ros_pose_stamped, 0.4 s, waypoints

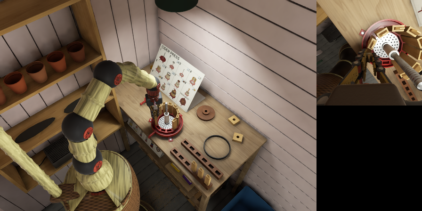R 438 -317 147, -1 1 -100, 8 -100 -1, 13. Base. Camera -498 -314 1442, 61 -2 -79, -9 -99 -5
pose: {position: {x: 0.4376, y: -0.3173, z: 0.1470}, orientation: {x: -0.999, y: -0.042, z: 0.003, w: 0.004}}
gripper: {position: 0.0129}
base: {forward: 0.0000, left: 0.0000, turn_left: 0.000}

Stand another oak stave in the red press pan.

pose: {position: {x: 0.4375, y: -0.3174, z: 0.1413}, orientation: {x: -0.999, y: -0.042, z: 0.003, w: 0.002}}
gripper: {position: 0.0281}
